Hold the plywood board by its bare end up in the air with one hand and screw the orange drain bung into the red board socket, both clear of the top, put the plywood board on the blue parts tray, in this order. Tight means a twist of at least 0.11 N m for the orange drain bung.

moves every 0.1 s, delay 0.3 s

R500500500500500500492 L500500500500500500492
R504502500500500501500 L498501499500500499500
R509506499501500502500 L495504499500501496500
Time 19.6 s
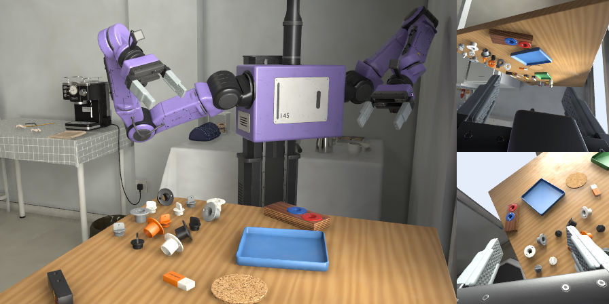C513 R464531522566564459435519426094e430559600 L598549539446564445568494427094e661478637

R520514497502501504500 L490508497501503491500
R532522495503501506500 L483513494501504486500
R542529494503501507500 L478517492501506483500
R548533493503501508500 L475519491501506481500
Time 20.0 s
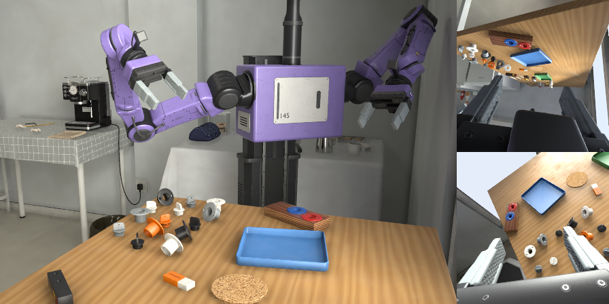C513 R467533521564566460435519427086e430559600 L597550538449566445567491426086e658476635

R550534493503501509500 L474519491501506479500
R551534494504501509500 L474519491501506479500
R551534494504501509500 L475519491501506479500
R551535494504501509500 L476518491501506480500
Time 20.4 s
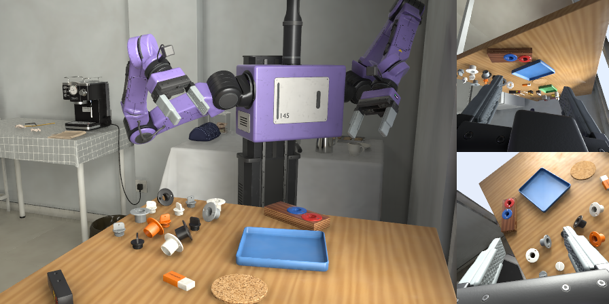C513 R483544518556573462432515428086e430560598 L588557535462577449558477422086e639467626

R552535493503501509500 L481515493501505483500
R552534494503502509500 L486510495501504488500
R552533494503502509500 L492506498499509490500
R552533494504501509500 L497502499497517489500
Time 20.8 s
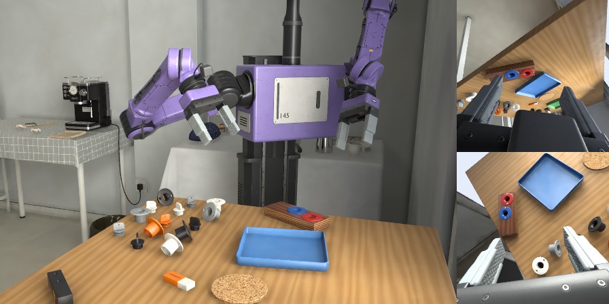C513 R501557515547581466430511430086e429554590 L579563532479585452544465417086e615464619

R552534493504501509500 L500501500494529484500
R551534493504501509500 L501500500493539479500e516502495
R550535493503502509500 L500500500492545476500
R550535493503501509500e557439446 L501499500491547474500
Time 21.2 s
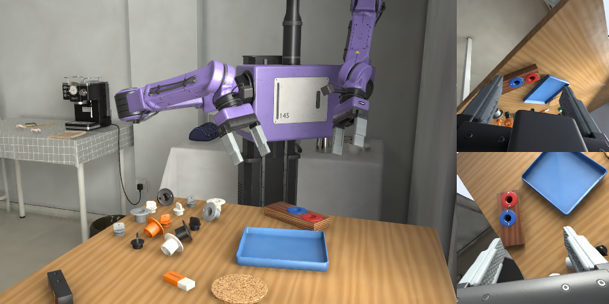C513 R520569513536588470427506431086e430533574 L577565532483587453522457412086e611464618

R549536493503501507500 L501500500491548474500
R546536493502500505500 L500500500491548474500
R537531494501500502500 L500500500492544476500e522505492
R526524495 L500500500493537480500
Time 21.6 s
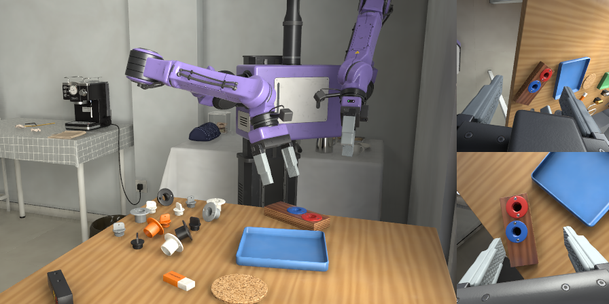C513 R537582510525593474426501433086e448509555 L578565532483587453457450424086e617465616

R515514496 L500499500495525486500
hold
hold
R500500500500500500500 L499500501
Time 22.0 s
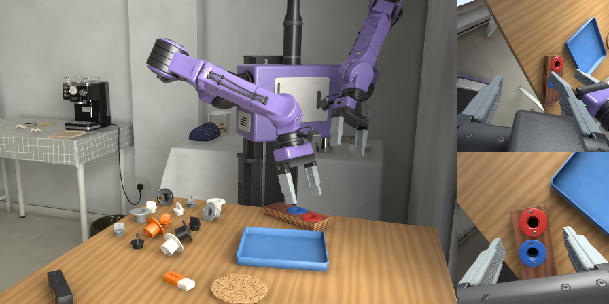C513 R548592507523594475426500433086e462507545 L578565531483587453417461460086e624467614

hold
hold
R501502500
R501505499 L500500500
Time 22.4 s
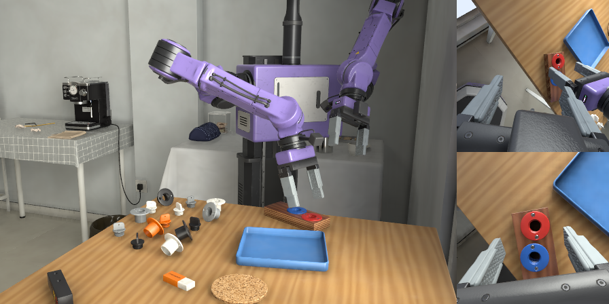C513 R548592507523594475426500433086e462508545 L577565532483586453415463463086e624467614

R502510497
R504517495
R506522494
R506524494
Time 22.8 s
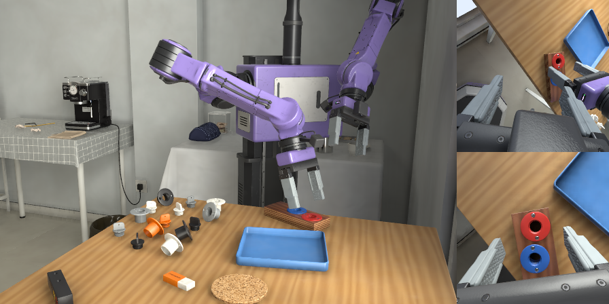C513 R549594507523594475426500433086e463508544 L577565532483586453415463463086e624467614

R505520495
R504515496
R502508498
R501504499
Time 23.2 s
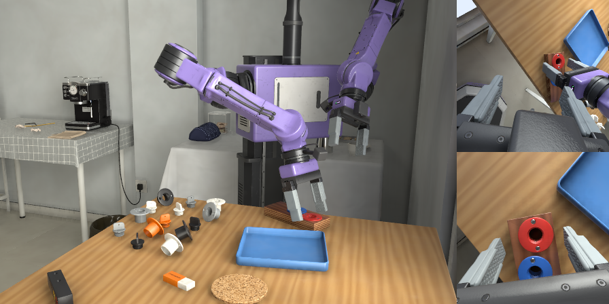C513 R551602504523594475426500433086e467511541 L578565532483586453415463462086e624467614

hold
hold
hold
R500499500500500500460
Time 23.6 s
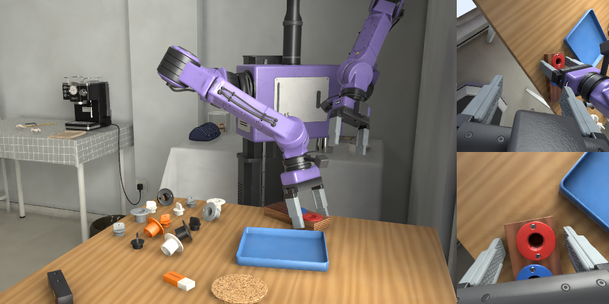C513 R551604504523594475426500433086e469512540 L577565532483586453415463462086e624467614

R500499500500500500460
R500500500500500500460
hold
R500500501500500500460
R500500501500500500490
R500499500500500500490
R500495500500500500490
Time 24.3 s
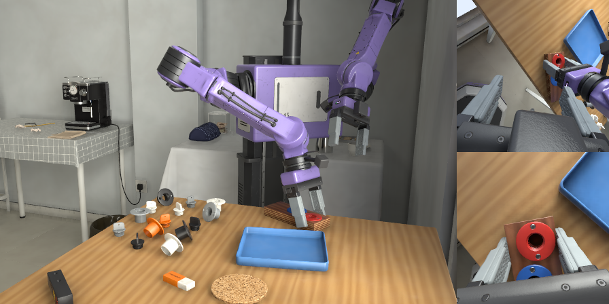C513 R551604504523594475426500433064e469512540 L577565532483586453415463462086e624467614

R500488500500501500500
R500478500
R500472499500503500500
R499472497500507500500
R498477495500512500500 L500500500500501500500
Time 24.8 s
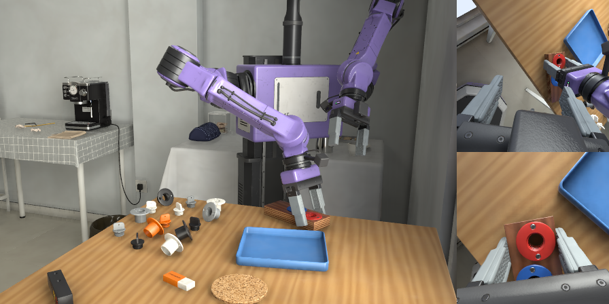C513 R551602504523594474425500433064e468511541 L577565532483587453415463462086e624467614

R497485493500516500500 L498500499500503499500
R497490491500519501500 L495501498499506497500
R497494490500521501500 L491502496498510494500
R496494490500522500500 L487503495497514492500
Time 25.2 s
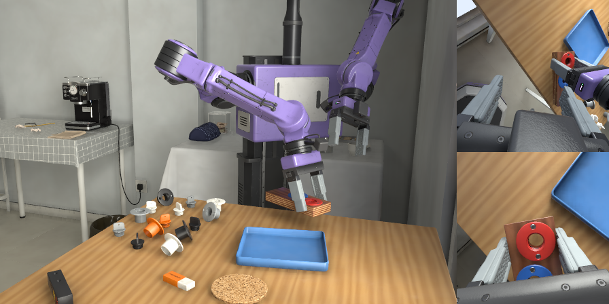C513 R551593503521594472419500441064e467507542 L577565532483587453415463463086e624467613

R496494490500522500500 L485504494497518491500
R496494491500521500500 L483504493497519490500
R497494490500521501500 L483504492496520490500
R497494491500521500500 L483504493496519490500
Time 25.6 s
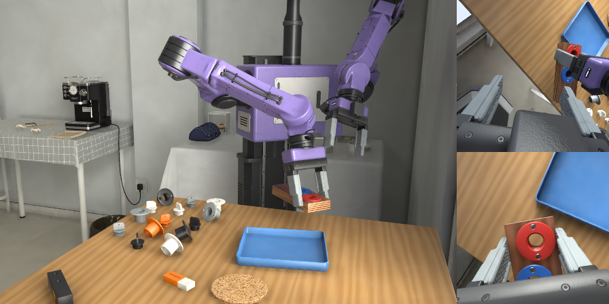C513 R549590499512594468407500464064e470505542 L574566530483587453408469476086e623469610

R496494491500522500500 L483503493496519490500e498509486
R496494492500522500500 L483503493496519489500e499510485
R496494491500521500500 L483504493496520489500e498511485
R496494491500521500500 L483505492496519490500
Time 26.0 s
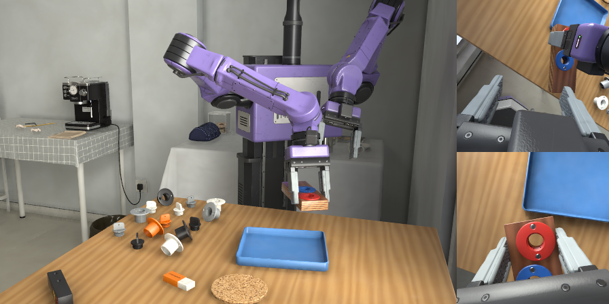C513 R548588495503594466400500490064e474504541 L568567528482587453402480500086e621471605

R496495492500520500500 L483508491497517491500
R496495493501519500500 L483511489498514493500
R497496495501514501500 L487513490498509496500
R498497496500510500500 L491512491499504498500
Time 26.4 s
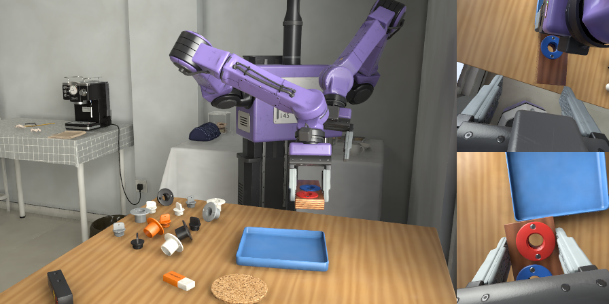C513 R546586492494594466402500518064e478503540 L562569525483587453403494525086e620475600

R500498499500505500500 L496507495
hold
L500500501
hold
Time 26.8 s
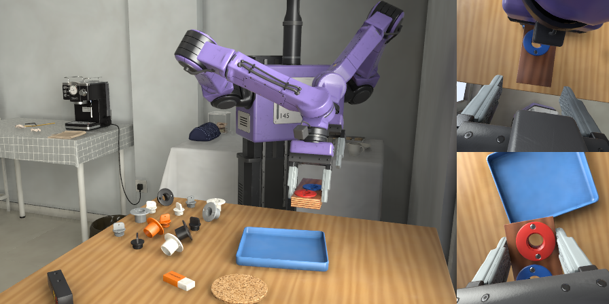C513 R545585490488594468406500534064e480502539 L557573521482587454406500535086e616479595

hold
L500503498
L499506496
L498513493
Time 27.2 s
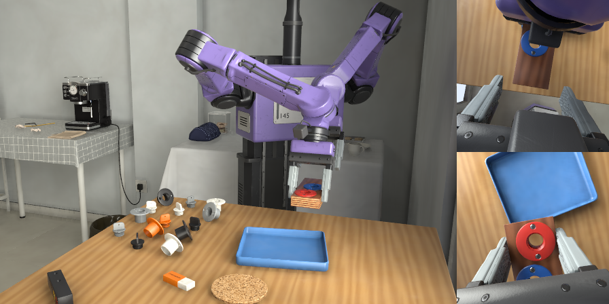C513 R545585490488594468406500535064e481502539 L557574521482587453406500535086e616479595

L497517490
L496521488
L496521488499500500500
L497517491
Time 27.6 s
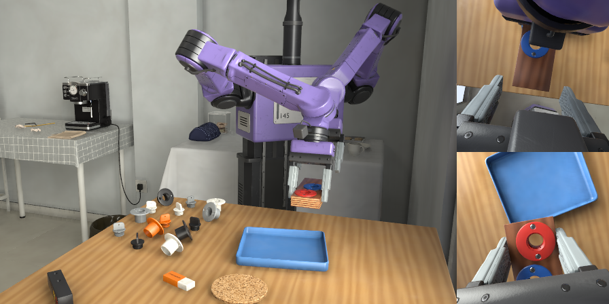C513 R545585490488594468406500535064e481502539 L556577520482587454406500535086e614481593

L499511494
L499505497
hold
hold
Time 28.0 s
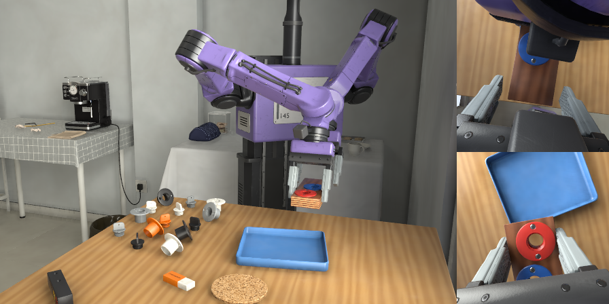C513 R545585490488594468406500535064e481502539 L555584516482587453406500535086e610485590

hold
L501500500500500500460
L501500500500500500460
L500500500500500500460
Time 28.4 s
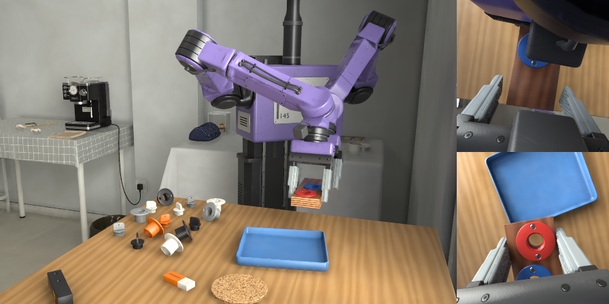C513 R545585490488594468406500535064e481502539 L555585515482586453406500535086e610486589

L500499500500500500490e503501499
L500499501500500500490e503501499
L500499501500500500490
hold
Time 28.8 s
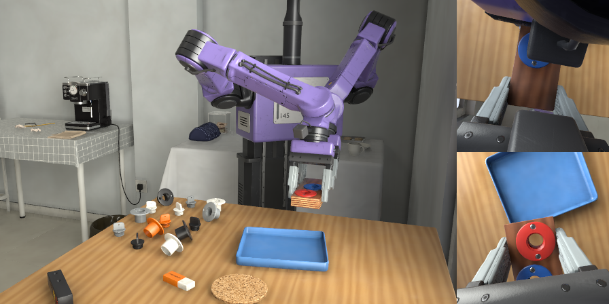C513 R545585490488594468406500535064e481502539 L555585515482586453406500535064e610486589

L500500500
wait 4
R500500500500500500516
hold
hold
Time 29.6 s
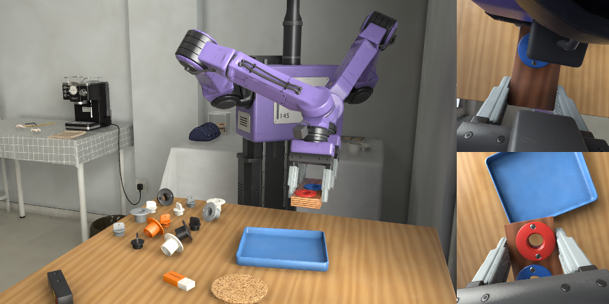C513 R545585490488594468406500535064e481502539 L555585515482587453406500535064e611486589

hold
R500497501
R500491501
R498483501
R496473501500501500500
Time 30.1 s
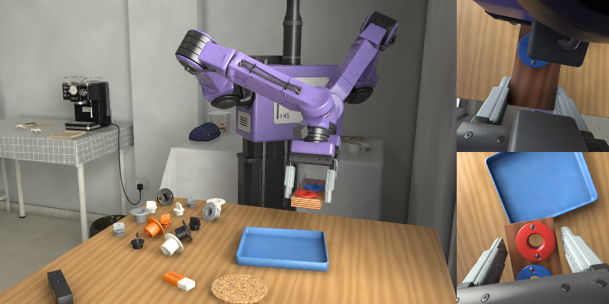C513 R545585490488594468406500535080e481502539 L555585515483587453406500535064e611486589

R486471502499503501500
R472476505498505501500
R456487507498508502500 L500498500499502499500
R444495509498510502500 L499497498499504498500
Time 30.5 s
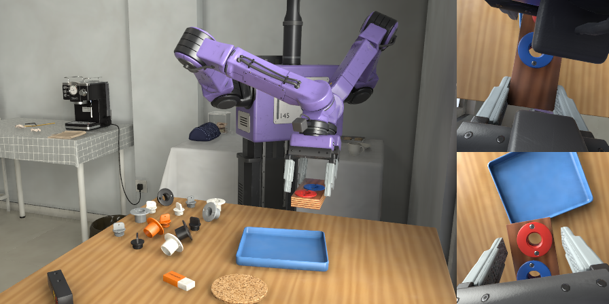C513 R544578490488594468407500536080e478499542 L555585515482587453406500535064e611486589

R437500510497512503500 L498496495499508497500
R434502510497512503500 L497494491499513496500
R434504511497512503500 L498492488499517494500
R435506511497512503500 L498490487498519493500
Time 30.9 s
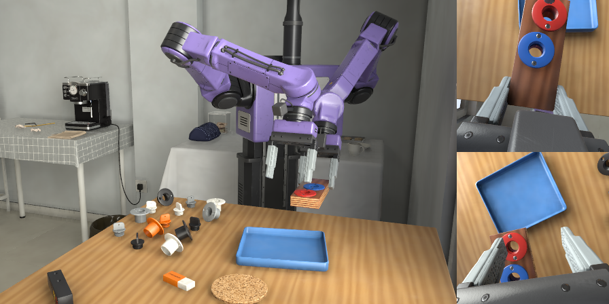C513 R529574493483593467410500544080e464498549 L555584515482587453407501538064e612487588

R436511511497512503500 L498490486498520493500
R437517511497512503500 L496490487498521493500
R441521510497512503500 L497490487498520493500
R448521509497511503500e467545525 L497491488498517494500
